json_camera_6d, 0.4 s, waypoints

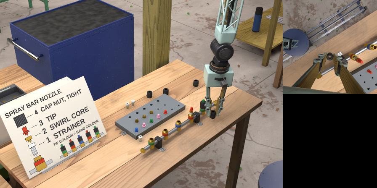R 349 81 1941, -1 82 57, -100 3 -6, 29. Base. Camera 1248, 0 -82 -57
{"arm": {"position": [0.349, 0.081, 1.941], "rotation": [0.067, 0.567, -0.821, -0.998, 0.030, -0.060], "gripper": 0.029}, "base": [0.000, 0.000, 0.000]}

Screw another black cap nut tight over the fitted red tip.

{"arm": {"position": [0.313, 0.029, 1.899], "rotation": [0.650, 0.433, -0.625, -0.760, 0.364, -0.539], "gripper": 0.020}, "base": [0.000, 0.000, 0.000]}
